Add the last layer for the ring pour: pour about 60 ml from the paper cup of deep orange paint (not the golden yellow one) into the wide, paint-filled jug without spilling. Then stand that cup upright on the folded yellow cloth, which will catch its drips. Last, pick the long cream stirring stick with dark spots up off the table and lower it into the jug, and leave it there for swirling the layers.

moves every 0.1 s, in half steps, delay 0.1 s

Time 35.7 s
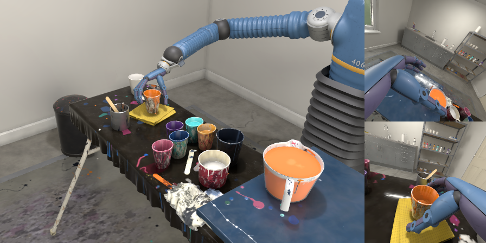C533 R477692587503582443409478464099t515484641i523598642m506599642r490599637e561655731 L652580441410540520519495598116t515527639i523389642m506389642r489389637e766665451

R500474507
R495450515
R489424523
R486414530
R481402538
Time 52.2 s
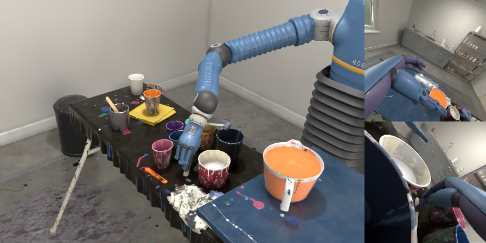C533 R512704490483598485459480411000t514531644i517551642m505534582r492531571e550659640 L652580440410540520519495598116t515527639i523389642m506389642r489389637e766665450

R497492476499500498500
R499480487498500497500
R502472492495498491500
R505476490490498483500t500501500
R506486487487496475500
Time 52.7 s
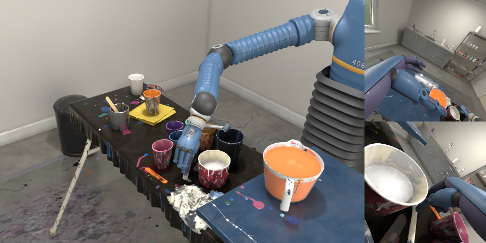C533 R512701485487598484459480411000t514531644i517551642m505534582r492531571e551658636 L652580440410540520519495598116t515527639i523389642m506389642r489389637e766664450

R507494484485496472500t500501500
R505498485486498473500
R505506490489498478500
R503514493493498485500
R502520499m499500499
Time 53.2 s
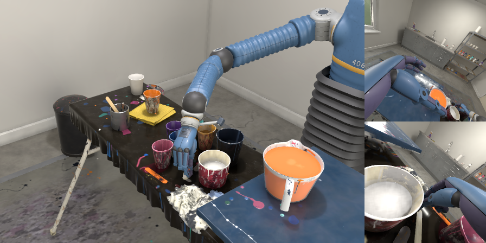C533 R515701480510596473457480412000t515532644i517551642m505534582r492531571e553662633 L652580440410540520519495598116t515527639i523389642m506389642r489389637e766664450

R500518500500500500500
R493508504502500508500
R484498505506502513500
R478498506509504518500
R475496506509504523500
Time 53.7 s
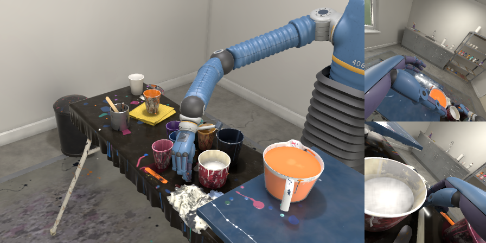C533 R512704480506597475457480412000t515532644i517551642m504535582r492531570e553661632 L653580440410540520519495598116t515527639i523389642m506389642r489389637e766664450

R474496507510502524500i501500500m499500500
R475498506510502520500
R480498505508502516500
R487490506505502511500
R496476505t499500500
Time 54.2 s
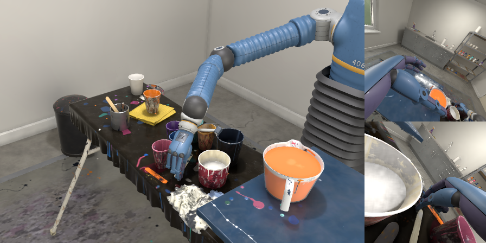C533 R505704481488598483459480411000t515532644i518551642m503535582r492531571e552657631 L653580440410540520519495598116t515527639i523389642m506389642r489389637e766665450

R504462510502500503500
R508452521504500502500
R508450533507498503500m499500500
R508452540507498503500e491486520
R506460541506498501500
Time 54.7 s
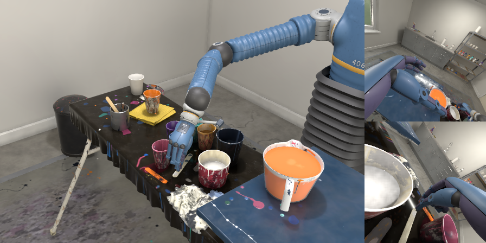C533 R506694486485598487460482410000t515532644i518551642m503535582r492531571e549652636 L653580440410540520519495598116t515527639i523389642m506389642r489389637e766664450

R505466535506498501500i501500500
R501474525506500501500
R503484512m499500500
hold
hold
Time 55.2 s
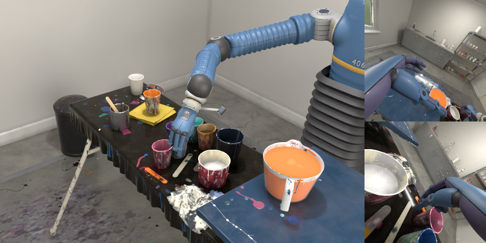C533 R507689492484598490460484410000t515532644i519551642m502535582r491531571e548650640 L653580440410540520519495598116t515527639i523389642m506389642r489389637e766665451

hold
R506512510503494501500
R513528518505488504500
R515542524507484507500
R513544525507484507500m499499499
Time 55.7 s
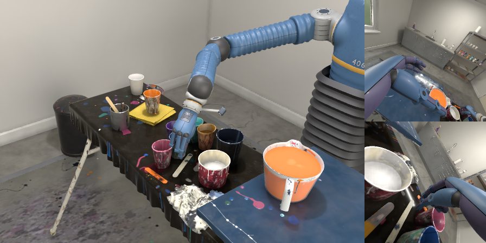C533 R509693494482598492466486407000t515532644i519551642m502535582r491531571e548651642 L652580440410540520520495598116t515527639i523389642m506389642r489389637e766664450

R507540519505490504500
R500534512i501501500
R497526507m499500500
R498520501
R499510491499498498500
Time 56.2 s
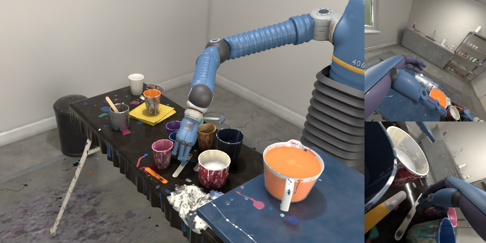C533 R509703498480598494472488405000t515531644i520551642m501535582r491531571e548655644 L652580440410540520519495598116t515527639i523389642m506389642r489389637e766664450

R498502482496498498500
R498496478495500496500
R498498478r499500500
R499496487t501501500
hold
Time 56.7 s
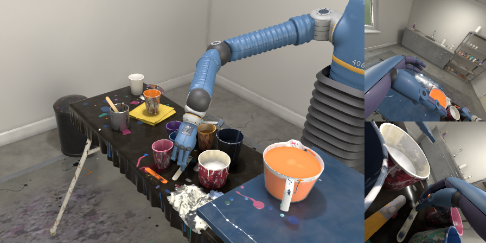C533 R509704492482598492472487405000t514531644i521552642m501535582r491532571e549655639 L652580440410540520519495598116t515527639i523389642m506389642r489389637e766664451

hold
hold
R501498502499500498500
hold
R501498502500506500500
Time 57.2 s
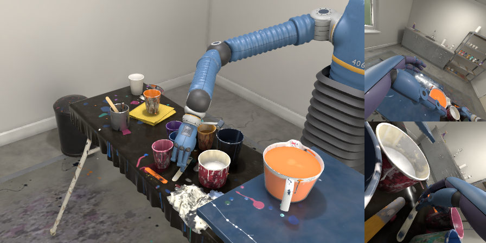C533 R509704492483598491472487405000t515532644i521552642m501535582r490532571e549656639 L653580440410540520519495598116t515527639i523389642m506389642r489389637e766664451

R499496503501514502500
R498496501501524502500
R498496501502528503500t499500500
R500496500500526504500
R499496503499520503500
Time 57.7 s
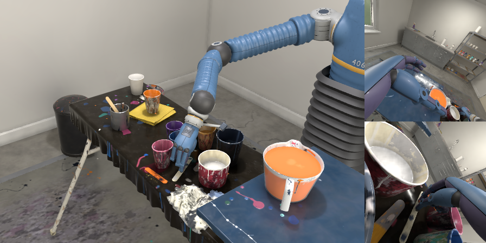C533 R508704492480598496456487411000t515532644i521552642m501535582r490532571e550655637 L653580440410540520519495598116t515527639i523389642m506389642r489389637e766664451

R499496503501512502500
Ri501500500
hold
hold
hold
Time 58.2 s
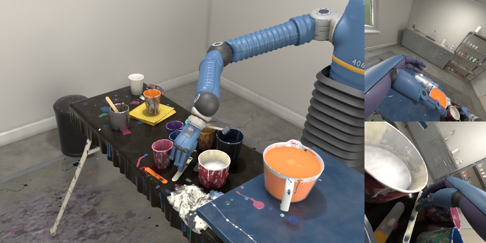C533 R508704492479598498450487414000t515531644i522551642m501535582r490532571e550655636 L652580440410540520520495598116t515527639i523389642m506389642r489389637e766664450

Rt500501499i499500500
R501498502
R503498501
Rt500499500
Rt500498500
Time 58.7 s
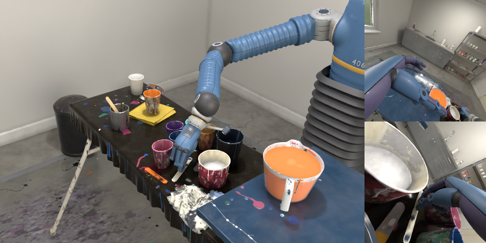C533 R508704492479598498450487414000t515534644i521552642m501535582r490532571e550655636 L652580440410540520519495598116t515527639i523389642m506389642r489389637e766664450

Rt500497500
hold
hold
Rt499498500
hold
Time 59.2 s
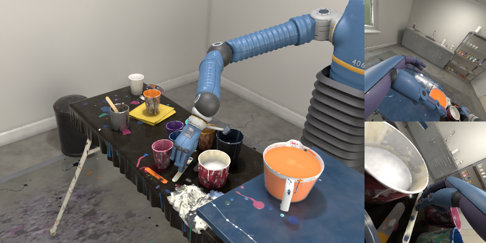C533 R508704492479598498450487414000t515532644i521552642m501535582r490532571e550655636 L652580440410540520519495598116t515527639i523389642m506389642r489389637e766664450

R495498491497500499500
R486498478
R482498467496500500500
R480496463496500500500
R480496460494500501500
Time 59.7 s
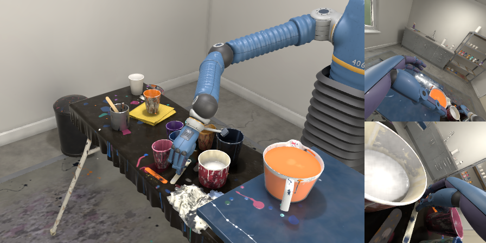C533 R506704486479598496450486415000t514531644i521551642m501535582r490532571e552655629 L653580440410540520519495598116t515527639i523389642m506389642r489389637e766664450

R478498460494500501500
R479498459494500501500
R480498460494500501500t501500500
R480498460494500501500
R479498459494500501500t501501500
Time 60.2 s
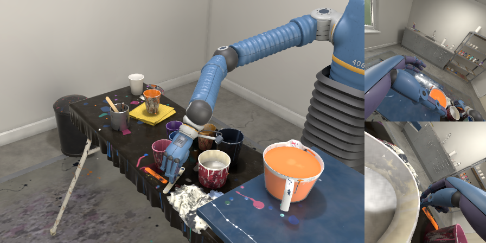C533 R500704475479597491450482415000t515531644i521551642m501535582r490532571e557654618 L653580440410540520519495598116t515527639i523389642m506389642r489389637e766664450

R480498460494500501500t500501500
R481498462
R485484476497502502500
R495464489497502499500t500499500i501503500m499500500
R502454499495508491500i501502501e507492481
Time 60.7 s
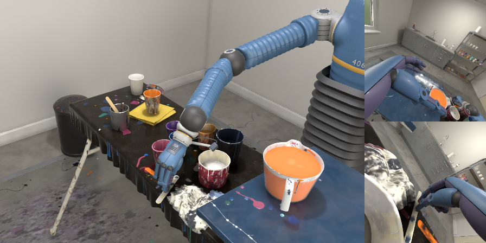C533 R495702465479597488450479416000t515531644i521552642m501535582r490532571e561651608 L652580440410540520519495598116t515527639i523389642m506389642r489389637e766664450

R504456500494516483500t499497500
R504468500493524476500t500498500i500501500
R504472495493526474500t500498500i499501500
R505478497493526474500t500497500i499502500
R507478496493526474500i499502500
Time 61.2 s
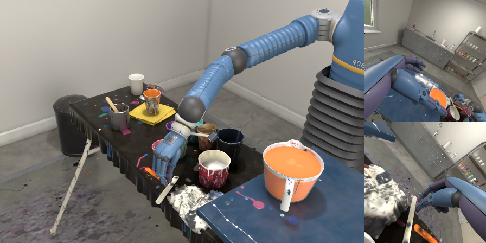C533 R497694464494599485433485427000t515529644i522554642m500535582r490532571e563648603 L653580440410540520519495598116t515527639i523389642m506389642r489389637e766664450

R503478501493526474500t500496500i500503500
R503480501492526472500t500498500
R503482501490526473500t500497500i500503500
R503486501492526475500
R501486502493526474500t499496500i499502500m501500500r499500500
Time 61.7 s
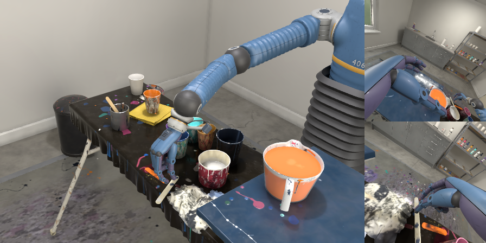C533 R499690463514596477416500446006t515526644i522558642m500535582r490532571e565646600 L652580440410540520519495598116t515527639i523389642m506389642r489389637e766664450

R502488503493526474500
R500490504492524472500t500497500i499502500
R500492504492524472500
R500490504493526474500t500497500i499503500
R501492506493526474500t500498500i500502500
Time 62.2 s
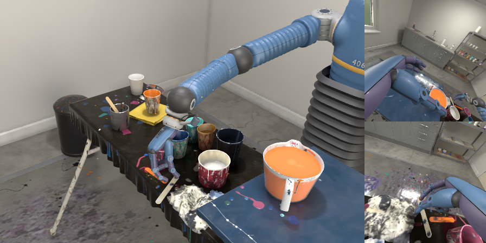C533 R500688462531589466408519466011t515522644i521561642m501535582r489532571e567644597 L652580440410540520519495598116t515527639i523389642m506389642r489389637e766664450

R500492507493526474500t500497500i499502500
R500496507492526472500r501500500
R500494507492526472500t500497500i499502500
R501496509493526474500m501500500
R501496509493526474500t500498500i501502500r501500500
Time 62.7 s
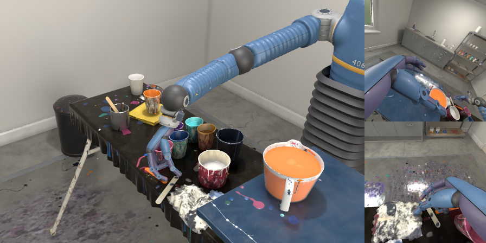C533 R500686462542577452410541486016t515518644i520564643m501535582r490532571e567645596 L652580440410540520519495598116t515527639i523389642m506389642r489389637e766664450

R501498509493526474500
R501496509492524472500t500498500i499502500
R502496508490524473500r501500500
R502496508493522476500t500498500i497502500
R501496506495520480500i499501500
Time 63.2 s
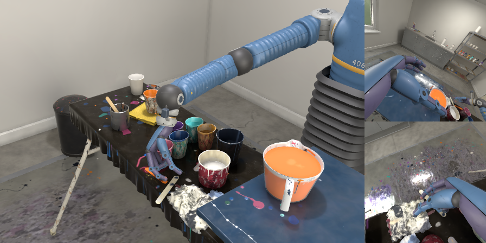C533 R500686462546562437421561502020t515516644i519567643m502535582r491532571e566647598 L652580440410540520519495598116t515527639i523389642m506389642r489389637e766664450

R503494505496514486500
hold
R502496503
Ri499500500
hold
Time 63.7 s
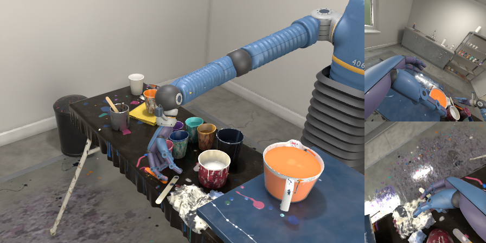C533 R500686462546557432427567507022t515515644i518568643m503535582r492532571e566648599 L652580440410540520519495598116t515527639i523389642m506389642r489389637e766664450

hold
hold
R501496506i499500500
hold
Ri498500500
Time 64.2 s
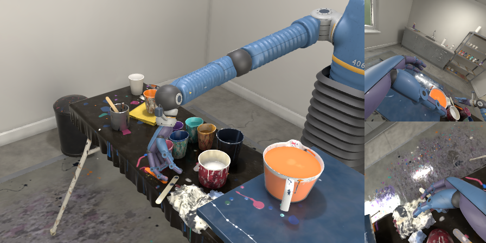C533 R500685462546557432426567507022t515515644i517569643m503535582r492532571e566648599 L652580440410540520519495598116t515527639i523389642m506389642r489389637e766664450

hold
hold
R502494503i498499499
Re510502482 L500494504
R503492505
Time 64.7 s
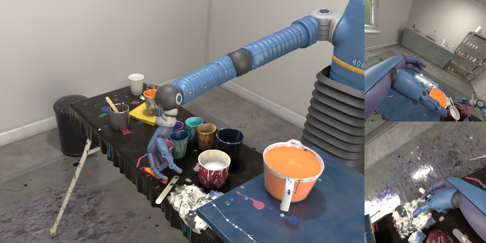C533 R500685462546557432426567507022t515515644i516569642m503534581r492532571e566648599 L653580440410540520519495598116t515527639i523389642m506389642r489389637e766664450

Re506508487 Le493508497
Re502508487 Le490510495
Re500512488 L502494503e486512492
R499494503e496514490 Le485512491
R499488503e495516491 Le484512489
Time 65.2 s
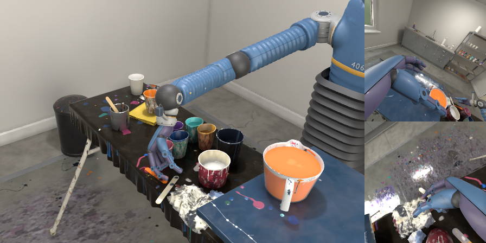C533 R500686463546557432426567507022t515515644i515569642m503534581r492532571e564653600 L653580440410540520519495598116t515527639i523389642m506389642r489389637e763665448

Rm501500500e495522491 Le481514488
Re493524493 Le478514488
R502490503e492524491 Le476514487
Ri500499500e490526492 Le473516486
Re489528490 L500492504e473516486
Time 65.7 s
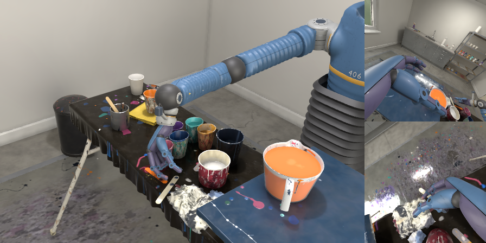C533 R500685463546557432426567507022t515515644i515569642m504534581r492532571e560660601 L653580440410540520519495598116t515527639i523389642m506389642r489389637e758668445

Re489530490 Le472516485
Re488532488 Le470518486
Rm501500500e488532488 Le468518487
Re490530487 Le468518487
R502492503e490530487 L503492505e469518488
